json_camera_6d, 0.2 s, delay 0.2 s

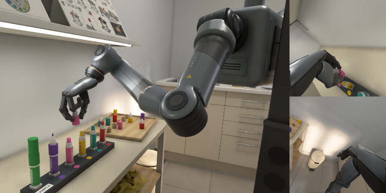R 442 -147 1301, -4 98 19, -70 -16 70, 96, tips 17 -13 122, 29 106 123, 6 107 125, -18 107 121. L -229 64 683, -3 98 19, 83 -8 55, 16, tips 17 -31 123, 25 -64 124, 6 -63 124, -14 -43 56. Base. Camera 358, 4 -98 -18
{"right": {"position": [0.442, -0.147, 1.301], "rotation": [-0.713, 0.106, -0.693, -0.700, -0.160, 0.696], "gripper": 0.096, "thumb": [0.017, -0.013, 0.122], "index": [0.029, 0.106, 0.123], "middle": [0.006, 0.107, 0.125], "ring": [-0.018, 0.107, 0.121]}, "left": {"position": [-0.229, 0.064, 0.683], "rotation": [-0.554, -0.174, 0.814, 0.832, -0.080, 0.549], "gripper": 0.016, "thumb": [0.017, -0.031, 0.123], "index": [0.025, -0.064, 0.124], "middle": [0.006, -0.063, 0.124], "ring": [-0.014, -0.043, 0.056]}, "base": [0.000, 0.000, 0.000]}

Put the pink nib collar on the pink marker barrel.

{"right": {"position": [0.442, -0.147, 1.301], "rotation": [-0.713, 0.106, -0.693, -0.700, -0.160, 0.696], "gripper": 0.096, "thumb": [0.017, -0.013, 0.122], "index": [0.029, 0.106, 0.124], "middle": [0.006, 0.107, 0.125], "ring": [-0.018, 0.107, 0.121]}, "left": {"position": [-0.229, 0.085, 0.621], "rotation": [-0.684, -0.155, 0.713, 0.729, -0.097, 0.678], "gripper": 0.002, "thumb": [0.018, -0.046, 0.118], "index": [0.024, -0.055, 0.122], "middle": [0.006, -0.055, 0.121], "ring": [-0.013, -0.043, 0.056]}, "base": [0.000, 0.000, 0.000]}
